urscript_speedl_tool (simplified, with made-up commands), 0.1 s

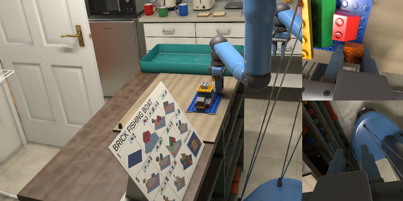R 572 685 1673, 0 100 0, 85 0 -53, 30. L 240 749 1479, 0 100 0, 37 0 93, 31. Base. Camera 1657, -5 46 88, 99 11 0

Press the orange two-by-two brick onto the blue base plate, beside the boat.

right: speedl(in_tool([0.000, 0.000, 0.000, 0.00, 0.00, 0.00]), a=5)
right: rq_move(175)
left: speedl(in_tool([0.007, -0.006, 0.014, -0.07, -0.05, -0.09]), a=5)
left: rq_move(254)
set_base([0.000, 0.000, 0.00])
